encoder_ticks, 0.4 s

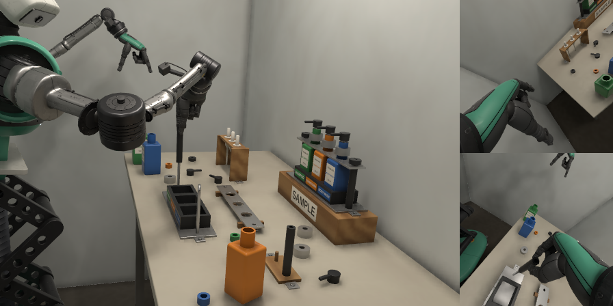R joints 74 58 -53 100 108 -82 -35, 475 -182 1003, -12 4 -99, 24 97 1, 5, tips 15 32 124, 16 59 126, 7 45 62, -10 43 56, -22 42 51. L joints 72 65 -29 93 83 -91 -5, 531 370 1113, 0 1 -100, -91 42 0, 72, tips 15 12 123, 15 -105 124, 6 -44 75, -10 -40 66, -21 -39 60. Torso joints 231. Base. Camera -62 -1340 1293, 50 82 -27, 86 -51 6
2894,2708,1450,3183,3282,1110,1653,5,15,32,124,16,59,126,7,45,62,-10,43,56,-22,42,51,2872,2789,1723,3105,2988,1011,1986,72,15,12,123,15,-105,124,6,-44,75,-10,-40,66,-21,-39,60,231,0,0,2048

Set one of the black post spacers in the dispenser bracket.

2798,2718,1429,3189,3241,1193,1593,0,16,43,121,17,48,122,7,45,62,-10,43,55,-21,41,51,2872,2789,1723,3105,2988,1011,1986,72,15,12,123,15,-106,124,6,-44,75,-10,-40,67,-20,-39,60,230,0,0,2048
